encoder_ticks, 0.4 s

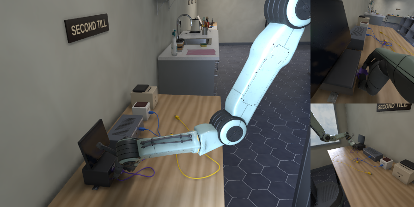R joints -29 20 71 -43 -92 132, 641 125 27, 46 -1 -89, -8 -100 -3, 6, tips 19 40 128, 24 74 130, 8 54 75, -14 52 67. Torso joints 711. Base. Camera 229 865 668, 29 -88 -38, -96 -29 -5
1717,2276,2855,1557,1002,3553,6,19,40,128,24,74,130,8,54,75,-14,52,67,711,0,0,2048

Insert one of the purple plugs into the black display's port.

1722,2304,2817,1557,1006,3540,0,26,67,112,30,49,114,8,54,74,-14,52,67,711,0,0,2048
